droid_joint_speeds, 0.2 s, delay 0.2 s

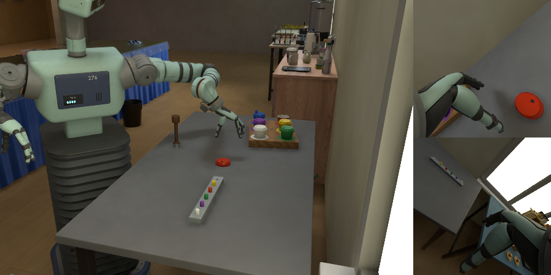R joints 56 72 -22 116 107 -91 43, 511 -237 215, 0 0 -100, 82 57 0, 81, tips 13 -10 103, 18 89 104, 3 90 105. L joints -11 81 17 133 86 -121 139, 360 473 98, -1 0 -100, -44 -90 0, 79, tips 13 7 104, 20 -82 106, 6 -86 106. Torso joints 187. Base. Camera 1475 -204 575, -83 43 -35, 46 89 0

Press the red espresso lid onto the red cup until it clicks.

[-0.03, 0.00, 0.00, 0.00, -0.02, 0.01, -0.01, 0.00, 0.000, 0.000, 0.000, 0.000, 0.000, 0.000, 0.000, 0.000, 0.000, 0.57, -0.38, -0.75, -0.17, -0.21, -0.27, 0.27, 0.02, 0.000, 0.000, 0.000, 0.000, 0.000, 0.000, 0.000, 0.000, 0.000, 0.006, 0.000, 0.000, 0.00]
